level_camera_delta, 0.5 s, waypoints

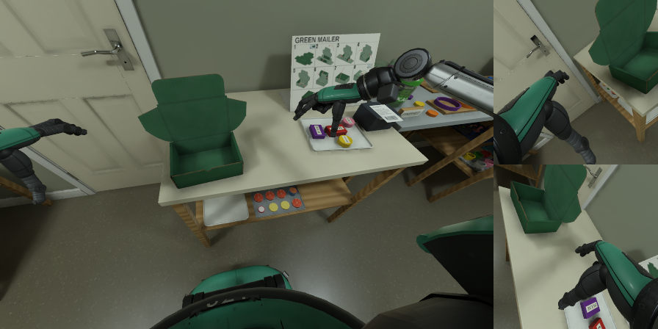R 212 313 395, -11 99 1, -82 -9 56, 96, tips 15 -12 123, 23 106 124, 7 106 125, -10 40 67, -21 39 61. L -394 305 225, 13 98 16, 0 17 -99, 96, tips 16 36 106, 21 -130 107, 4 -130 108, -13 -131 105, -31 -125 83. Base. Head -11 45. Camera 478, 2 79 61, 100 -3 0

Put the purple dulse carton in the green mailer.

R500500500500500500499t500500500i500500500m500500500r500500499l500500500 L500500500t500500500i500500500m500500500r500500500l500500500 B493445575
